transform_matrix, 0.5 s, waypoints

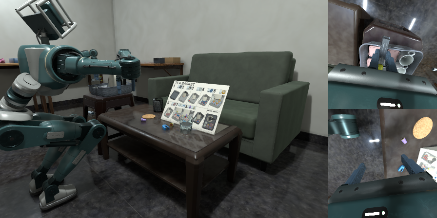R 360 -238 635, 0 -1 -100, 99 15 0, 102. L 464 359 662, 1 0 -100, -4 100 0, 17. Base. Camera -271 -1167 817, 69 67 -26, 70 -72 -1
right matrix: -0.149 0.989 0.004 0.360 0.989 0.149 -0.005 -0.238 -0.006 0.003 -1.000 0.635; gripper: 0.102
left matrix: -0.999 -0.039 0.006 0.464 -0.039 0.999 -0.001 0.359 -0.006 -0.001 -1.000 0.662; gripper: 0.017
base: 0.000 0.000 0.000

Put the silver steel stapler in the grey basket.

right matrix: -0.349 0.937 0.004 0.393 0.937 0.349 -0.004 -0.283 -0.005 0.002 -1.000 0.595; gripper: 0.096
left matrix: -0.999 -0.034 0.008 0.506 -0.034 0.999 0.001 0.400 -0.008 0.001 -1.000 0.662; gripper: 0.015
